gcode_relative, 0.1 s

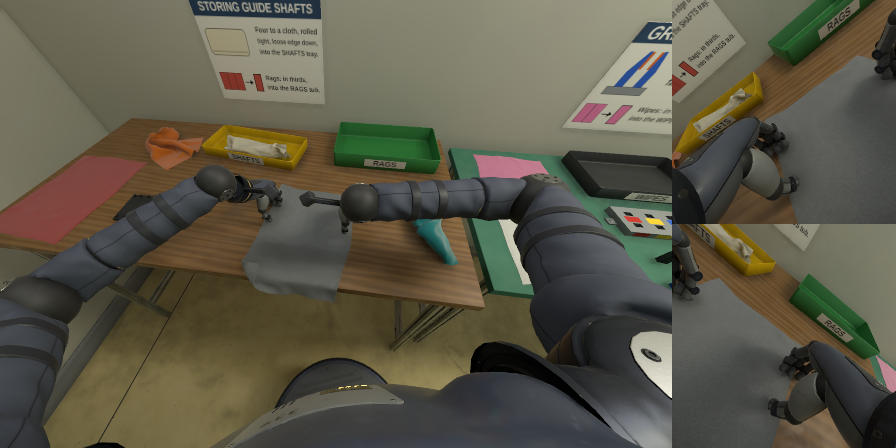R 504 -123 868, 4 6 -100, 95 -31 2, 43, tips 15 18 124, 21 76 125, 4 76 125, -13 77 122, -27 79 110. L 588 74 869, -1 -7 -100, -91 42 -2, 43, tips 15 -18 124, 21 -76 125, 4 -76 126, -13 -76 122, -28 -79 109. Base. Head -12 52. Camera 124 -16 1360, 60 -13 -79, -21 -98 0

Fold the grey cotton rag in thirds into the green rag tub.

T1 G91 G1 X0.1 Y-0.3 Z-1.7 A0.0 B0.0 C0.0 S43.6
T2 G91 G1 X0.0 Y-0.3 Z-1.7 A0.0 B0.0 C0.0 S43.3
